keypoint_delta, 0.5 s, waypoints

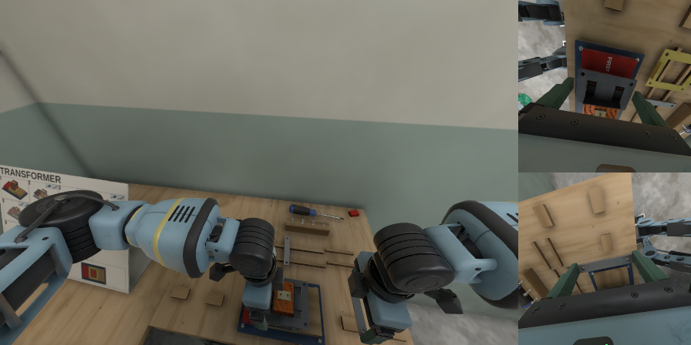R 214 463 133, 1 100 0, -16 0 -99, 95. L 17 497 165, 13 99 -2, 19 -1 98, 106. Head 0 38. Camera 564, 0 62 79, 100 0 0

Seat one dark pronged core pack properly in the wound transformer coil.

R500500500498500490501500510 L499499500496500479504500521
